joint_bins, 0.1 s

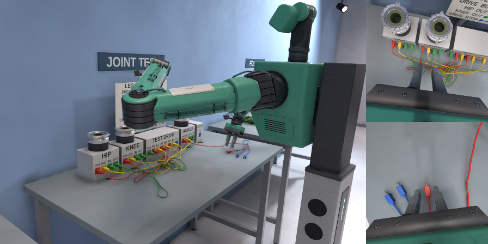R joints 79 59 -108 115 86 -49 -34, 482 -220 50, 2 38 -93, 100 -6 -1, 29. L joints 70 66 -57 121 71 -96 58, 552 347 295, 37 6 -93, 15 -99 -1, 22. Torso joints 692. Camera -418 1121 537, 67 -71 -22, -72 -70 4

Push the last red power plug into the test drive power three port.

128 126 123 126 126 134 130 67 128 128 128 128 128 128 128 50 128
